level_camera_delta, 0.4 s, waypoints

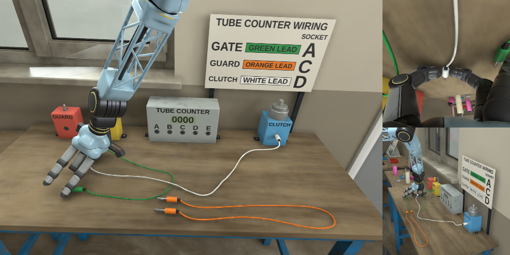R -338 535 573, -43 90 6, -31 -9 -95, 14, tips 0 -22 157, 30 125 157, 0 16 160, -30 124 157. Base. Camera 1342, 2 54 84, 100 -4 0

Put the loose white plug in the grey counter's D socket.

R499502499499500500486t500500500i500499500m500496499r500500500 B500500500
